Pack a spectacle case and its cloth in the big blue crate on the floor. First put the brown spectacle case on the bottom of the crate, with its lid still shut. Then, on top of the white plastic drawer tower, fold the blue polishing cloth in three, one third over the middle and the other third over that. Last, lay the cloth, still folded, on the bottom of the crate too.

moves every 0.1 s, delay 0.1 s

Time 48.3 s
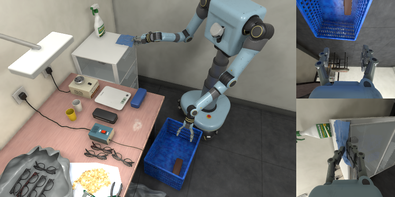C548 R466734621413537531535593487005e581736643 L565832448480588457591501459088e633734503

hold
hold
R500498501498500496500
R499497501496500491500
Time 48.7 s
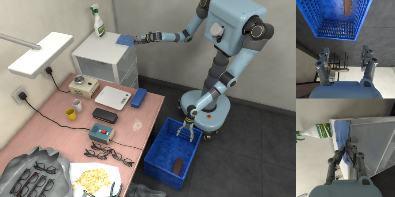C548 R466735621413537531535593487002e581736642 L565832448480588457591501459088e633734503

R497495501495500486500
R497495501494500484500
R498494501494500483500
R498495501494500482500
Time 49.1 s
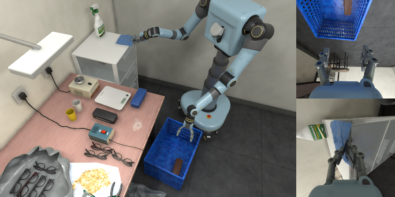C548 R465733621421555528551584481002e573732645 L565832448480588457591501459088e633734503

R498495501494500482500
R498494501493500482500
R497493501493500482500
R495493502494500483500
